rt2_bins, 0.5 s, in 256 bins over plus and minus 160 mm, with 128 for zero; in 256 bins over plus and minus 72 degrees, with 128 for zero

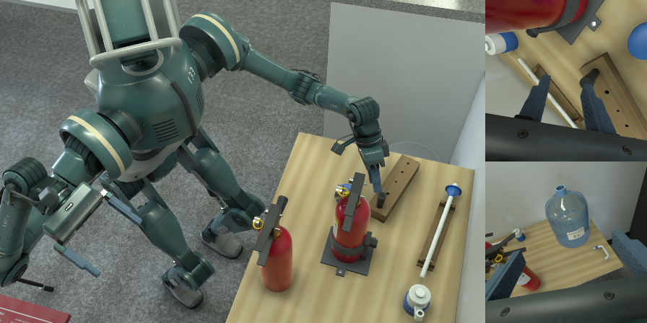R 335 -381 487, 89 10 -44, 10 -99 -2, 110. L 576 220 171, 40 -24 -88, -58 68 -45, 40. Base. Camera 860 -541 1321, -43 43 -80, 78 62 -9

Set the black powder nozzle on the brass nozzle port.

0 128 128 128 128 128 128 0 141 144 103 147 156 119 163 128 128 128
